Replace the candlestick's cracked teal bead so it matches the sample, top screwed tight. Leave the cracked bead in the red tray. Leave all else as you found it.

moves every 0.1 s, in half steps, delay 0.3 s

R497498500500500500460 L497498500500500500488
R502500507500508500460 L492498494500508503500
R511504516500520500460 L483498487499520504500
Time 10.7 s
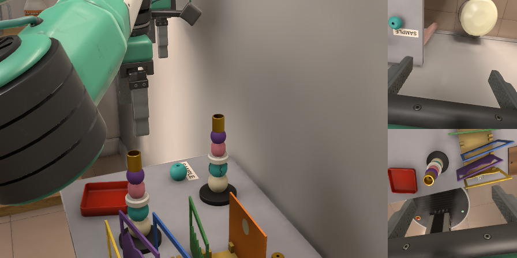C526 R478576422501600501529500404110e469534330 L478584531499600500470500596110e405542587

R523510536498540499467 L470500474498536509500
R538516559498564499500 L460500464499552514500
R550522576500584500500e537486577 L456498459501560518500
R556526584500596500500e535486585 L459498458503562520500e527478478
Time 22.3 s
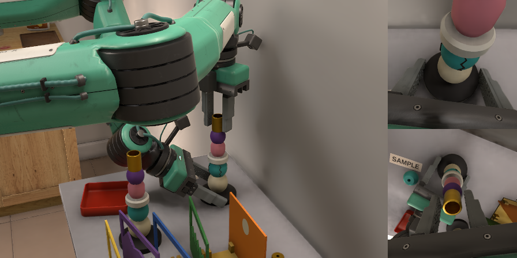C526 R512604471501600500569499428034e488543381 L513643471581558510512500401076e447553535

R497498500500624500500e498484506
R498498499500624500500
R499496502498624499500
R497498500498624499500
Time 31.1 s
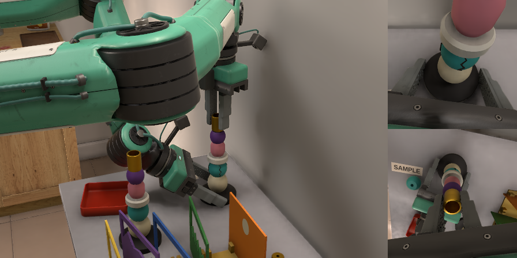C526 R512604471501600500574500433023e488544381 L513643471581557510512500401076e447553535

R497498500500596500500
R497498500500620500500
R497498500500624500500
R497498500500624500500e499492504
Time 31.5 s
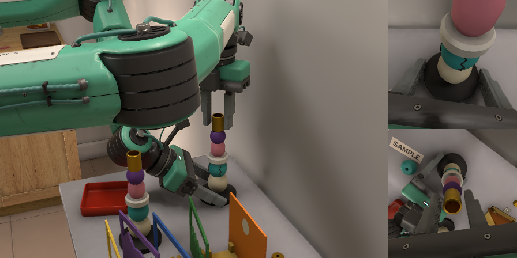C526 R512604471501600499585499448034e488545381 L513643471581558510512500401076e447553535

R497498500500624500500
R497498500500626500500
R500498500498624499500e498488506
R500498500498624499500
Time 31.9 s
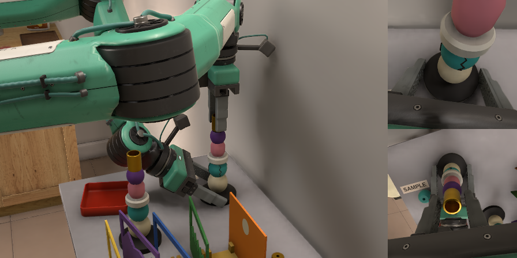C526 R512604471500600500515500401034e488543381 L513643471581557510512500401076e447553535

R497498500498624499500
R498498499498624499500
R497498500501616498466e498486503
R497498500501572498500
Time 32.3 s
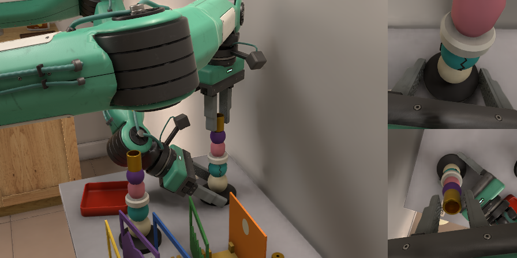C526 R512604471500600500432500427034e487540381 L513643471581557510512500401076e447553535

R497498500500514500500
R498498499500450500500
R497498500500404500500
R497498500500382500500
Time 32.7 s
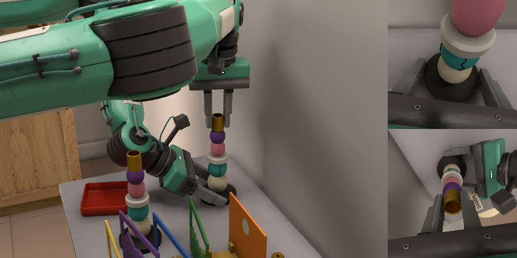C526 R512604471500600500400500493023e487537381 L513643471581557510512500401076e447553535

R497498500500376500500e502512501
R497498500502378501500
R497498500502376501500
R497498500502376501500
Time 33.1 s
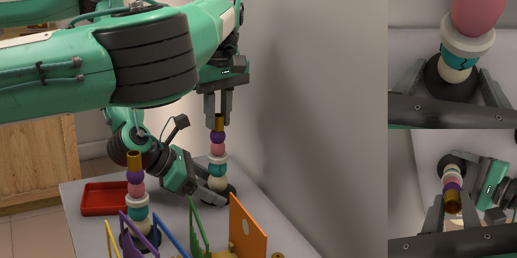C526 R512604471500600500419500441023e487540381 L513643471581558510512500401076e447553535

R497496500502378501500
R497496500502378501500e502510501
R497496500502376501500
R497496500500376503500
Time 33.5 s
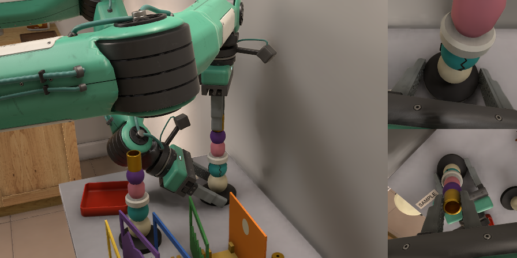C526 R512604471501600500495500400023e488542381 L513643471581558510512500401076e447553535

R497496500500386503500
R496496499500428503500
R496496499500472503500
hold
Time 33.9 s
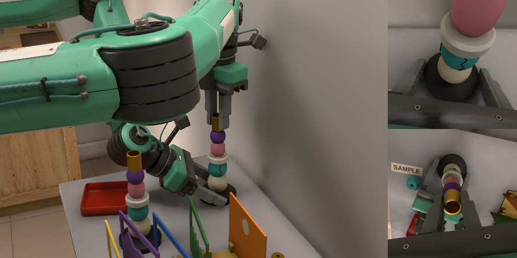C526 R512604471501600500574499433023e488544381 L513643471581558510512500401076e447553535

hold
R497496500499550502511
R497496500499600502500e498488503
R497498500500624500500
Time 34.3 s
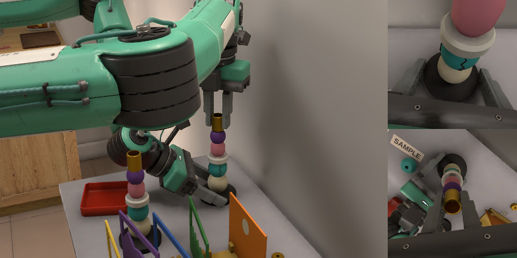C526 R512604471501600500592499460023e488545381 L513643471581558510512500401076e447553535

R497498500500624500500
R497500500500624500500
R497498500500624500500
R497498500500624500500e499492504
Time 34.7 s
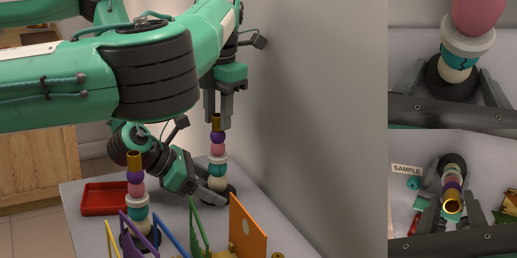C526 R512603471501600500556499417034e488543381 L513643471581558510512500401076e447553535

R498498499500624500500
R500498500498624499500
R497498500498624499500e498488506
R497498500500624500500
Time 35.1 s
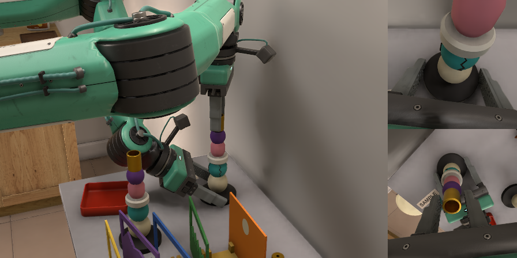C526 R512604471500600500470500405034e487541381 L513643471581558510512500401076e447553535

R498498499500616500466
R500498500500570500500
R497498500498514499500
R497498500500450500500e501502506
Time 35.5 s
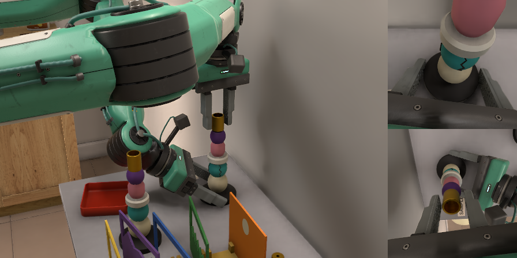C526 R512604471500600500407500464034e487539381 L513643471581558510512500401076e447553535

R497498500500404500500
R497498500500382500500
R497498500502378501500
R497498500502378501500
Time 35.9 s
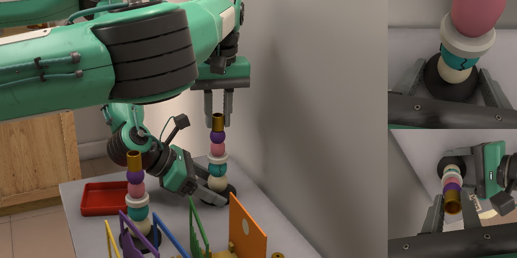C526 R512604471500600500402500479023e487538381 L513643471581558510512500401076e447553535

R496498502502378501500e502512501
R496498502502378501500
R496498499502378501500
R496498499500376503500
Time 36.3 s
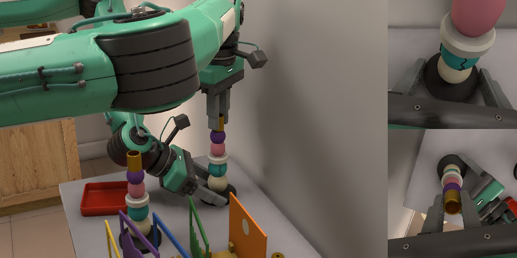C526 R512604471501600500452500412023e487541381 L513643471581558510512500401076e447553535

R496498499500376503500
R497498500500378503500e502512504
R496498499500386503500
R496498499500428503500
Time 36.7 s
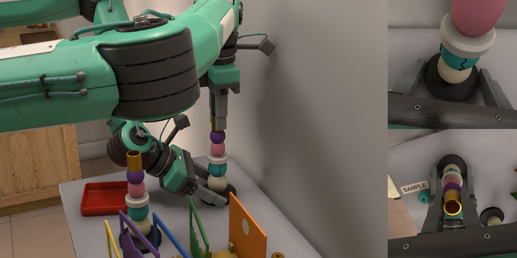C526 R512603471501600500538499407023e488543381 L513643471581557510512500401076e447553535

R496498499500480503511
R496498499499544502500
R497498500499596502500
R497498500500620500500e500492507
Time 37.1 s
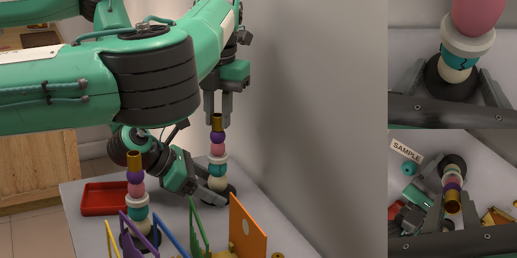C526 R512603471501600500591499458023e488545381 L513643471581558510512500401076e447553535

R498498499500624500500
R498496499500626500500
R497498500500626500500e498486506
R499498502500624500500
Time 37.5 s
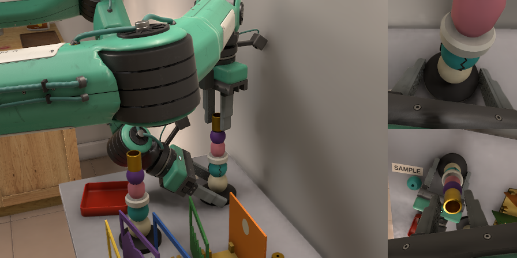C526 R512604471500600500556500417034e488544381 L513643471581558510512500401076e447553535

R499498502498622499500
R497498500498624499500
R497498500500624500500
R498498499500624500500
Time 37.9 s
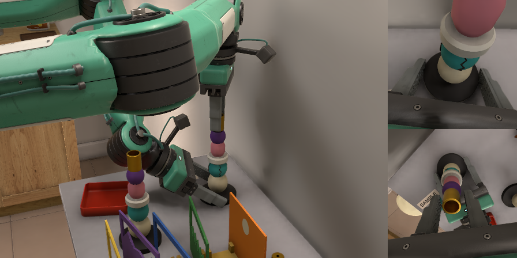C526 R512603471500600500469500405034e487541381 L513643471581558510512500401076e447553535

R498498499498616499466e498488506
R497498500498570499500
R497498500500514500500
R497498500500450500500
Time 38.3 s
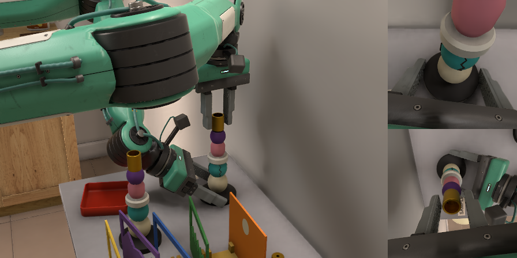C526 R512603471500600500407500464034e487539381 L513643471581558510512500401076e447553535

R497498500502404501500
R497498500502382501500e503516502
R497498500502378501500
R497496500502376501500
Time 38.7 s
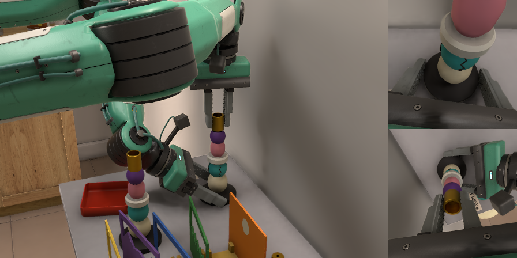C526 R512603471500600500402500480023e487538382 L513643471581558510512500401076e447553535

R497496500502376501500e503516502
R497494500502378501500
R497492500502378501500
R496492499500378503500e502510501
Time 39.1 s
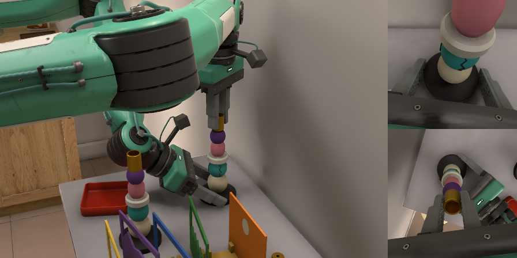C526 R512603471501600499452500412023e487541381 L513643471581558510512500401076e447553535

R494490501500376503500e500504503
R494488501500376503500
R497488500500384503500
R497488500500426503500
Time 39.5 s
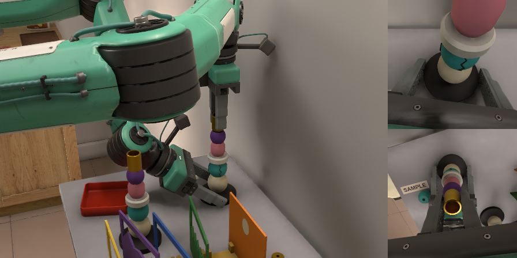C526 R512603471501600500537499407023e488543381 L513643471581558510512500401076e447553535

R497490500500472503500
hold
hold
R497498500500500500500
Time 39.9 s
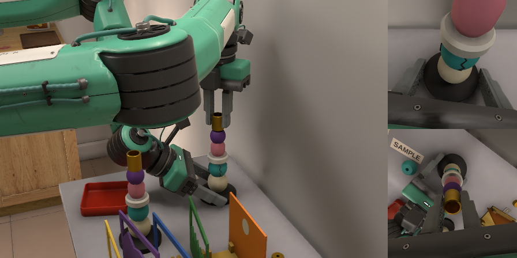C526 R512603471501600500591499458023e488545380 L513643471581558510512500401076e447553535

hold
hold
hold
R497498500
hold
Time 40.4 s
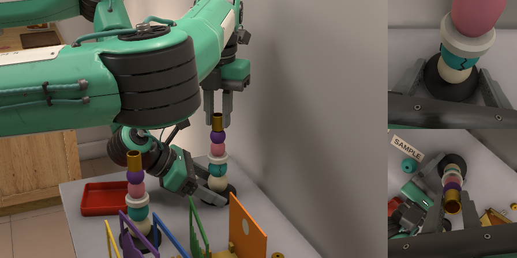C526 R512603471501600500592499460023e488545381 L513643471581558510512500401076e447553535

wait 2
R497498500500508500511
R496494499499550502500
R497490498500596500500
R498492499500620500500
R497498500500624500500
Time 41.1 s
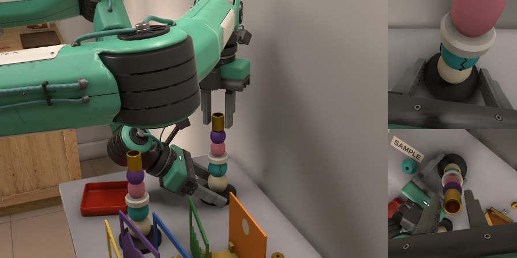C526 R512603471501600500589499455034e488545381 L513643471581558510512500401076e447553535

R497502500500624500500e499492504
R497500500500624500500
R497500500498624499500
R499500502498624499500
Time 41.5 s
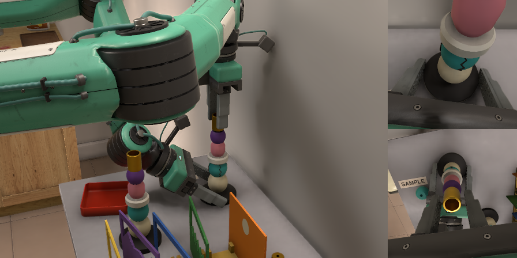C526 R512602471500600500525500403034e488544381 L513643471581558510512500401076e447553535

R499500502498624499500e498488506
R498500499500626500500
R498500499501626498500
R498500499498616499466
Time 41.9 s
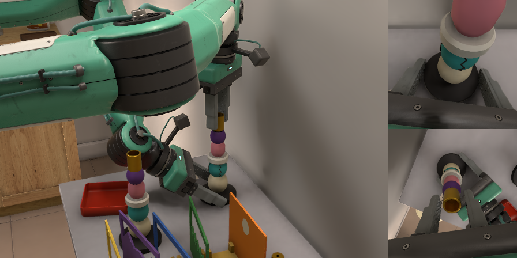C526 R512603471500600500440500420034e487541381 L513643471581558510512500401076e447553535

R497498500498570499500
R497498500500514500500
R497498500500450500500e500504503
R497498500502404501500
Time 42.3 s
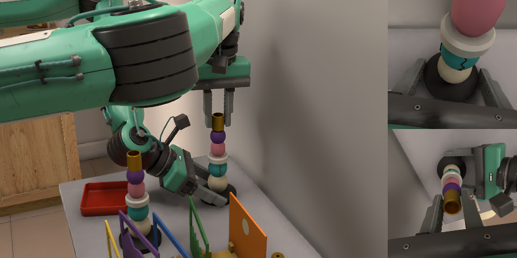C526 R512603471500600500400500491023e487539381 L513643471581558510512500401076e447553535

R497498500502382501500
R497498500502378501500e503516502
R497496500502376501500
R496494502502378501500
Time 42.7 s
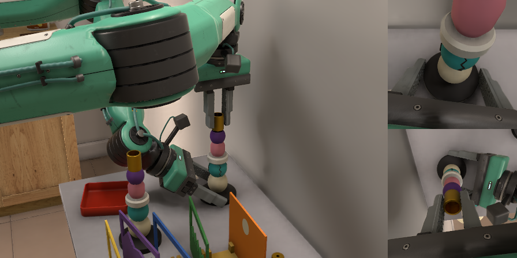C526 R512603471500600500413500451023e487539381 L513643471581558510512500401076e447553535

R497494500502376501500
R496492499502378501500e502510504
R496492499502378501500e502508504
R494490501502378501500e500504503
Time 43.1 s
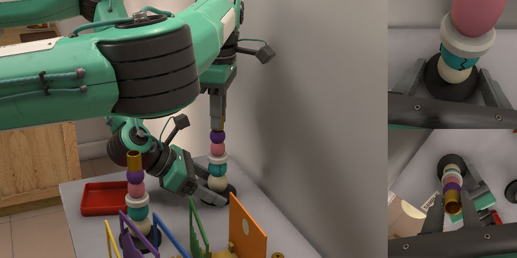C526 R512603471500600500483500401023e488542381 L513643471581557510512500401076e447553535

R497488500502376501500
R497488500500384503500
R497488500499428502500
R497488500500472500500
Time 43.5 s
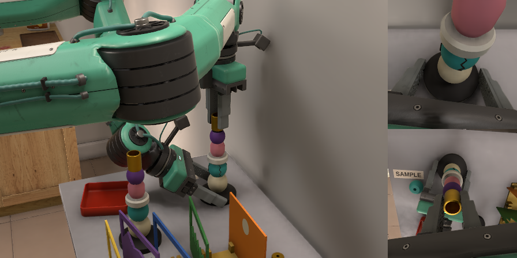C526 R512603471501600500565499424023e488543381 L513643471581557510512500401076e447553535

hold
hold
R497498500500500500500
hold
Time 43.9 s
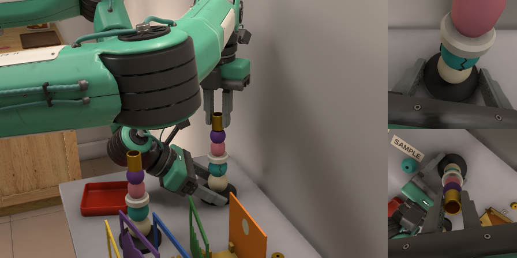C526 R512603471501600500591499459023e488545381 L513643471581557510512500401076e447553535

hold
hold
R497498500
hold
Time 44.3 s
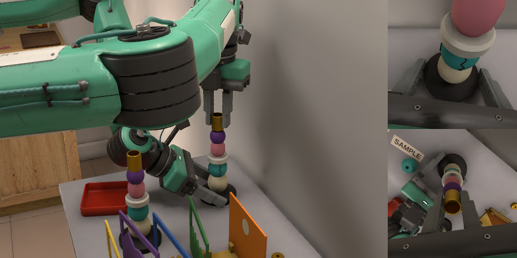C526 R512603471501600500591499459023e488545381 L513643471581557510512500401076e447553535

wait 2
R497498500500508500511
R496494499500550500500
R497490498500596500500
R498492499500618500500
R500498500500624500500
R499502502500624500500e500492507
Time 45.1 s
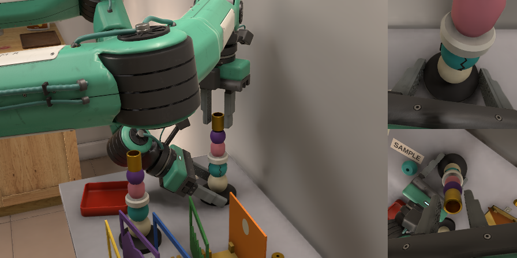C526 R512603471501600500585499447034e488545381 L513643471581557510512500401076e447553535

R497500500500624500500
R497500500500624500500
R497500500498624499500
R497500500498626499500e498488506
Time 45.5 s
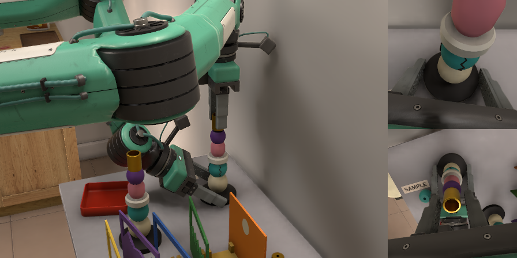C526 R512603471500600500514500401034e488543381 L513643471581557510512500401076e447553535

R497500500498624499500
R497500500500626500500
R499500502500614500466
R498498499500572500500e498488503
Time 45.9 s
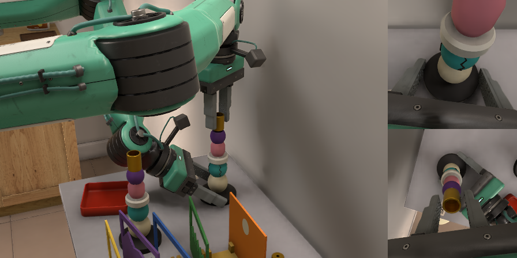C526 R512603471500600500431500427034e487541381 L513643471581557510512500401076e447553535

R498498499500514500500
R497498500501450498500
R497500500501404498500
R497498500500382500500
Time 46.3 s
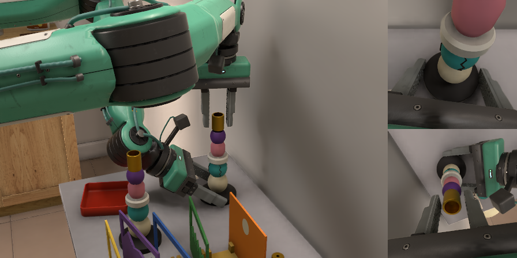C526 R512603471500600500400500494034e487538381 L513643471581557510512500401076e447553535

R497498500500376500500
R497498500500376500500
R497496500502376501500e502510504
R497494500502376501500
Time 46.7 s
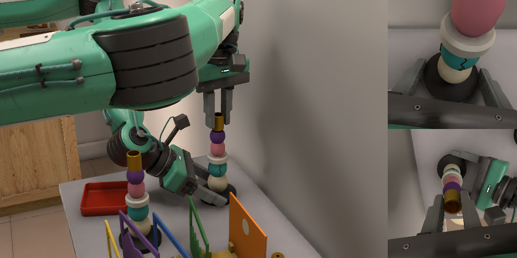C526 R512603471500600500419500442023e487540381 L513643471581557510512500401076e447553535

R497492500502376501500
R497492500502378501500
R497490500500378503500
R494488501500378503500e501504506
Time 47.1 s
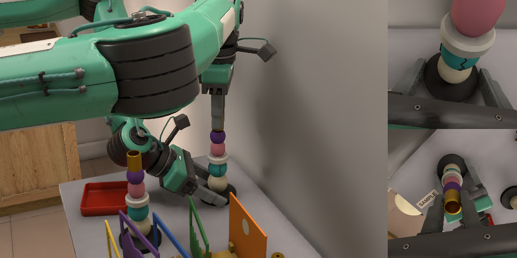C526 R512603471501600500494500400023e487542381 L513643471581557510512500401076e447553535

R496488499500384503500
R496488499502426501500
R497488500499472502500
hold
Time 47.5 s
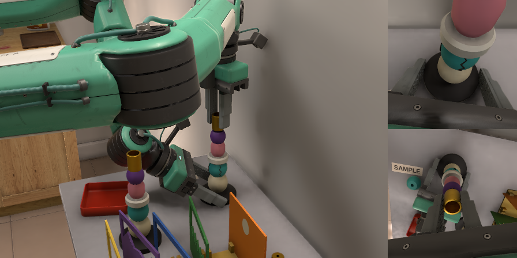C526 R512603471501600500574499432023e488545381 L513643471581558510512500401076e447553535

hold
R497498500500500500500
hold
hold
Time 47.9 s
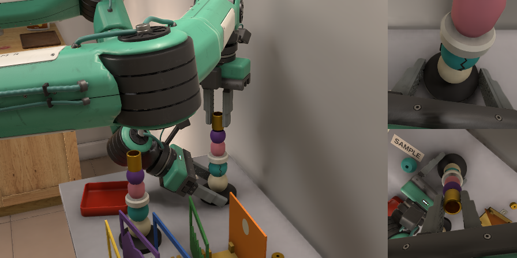C526 R512603471501600500592499460023e488545381 L513643471581557510512500401076e447553535

hold
R497498500
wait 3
R497498500500508500511
R496494499502550501500
